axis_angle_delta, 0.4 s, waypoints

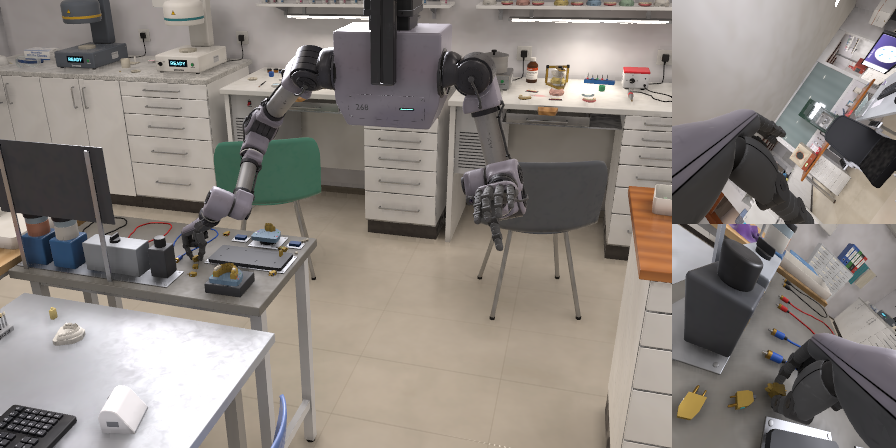R 160 -580 14, 0 0 -100, -26 -96 0, 5, tips 14 32 124, 22 59 126, 5 44 70, -11 40 61, -27 38 56. L 559 338 376, 80 19 -57, -60 25 -76, 96, tips 15 12 123, 26 -105 124, 5 -106 125, -16 -106 122, -40 -102 103. Base. Camera 1846 452 958, -87 -30 -40, -31 95 -3

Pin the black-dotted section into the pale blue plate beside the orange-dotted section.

right position: 0.0 -0.1 2.3; rotation: -0.38 0.66 -0.65 0.1; gripper: 0.0; thumb: 0.1 0.7 -0.2; index: 0.0 -0.7 -0.2; middle: 0.0 0.0 -0.5; ring: 0.0 0.1 -0.3; little: 0.0 0.1 -0.3
left position: 0.0 0.0 0.0; middle: 0.0 0.0 0.0
base: 0.0 0.0 0.0
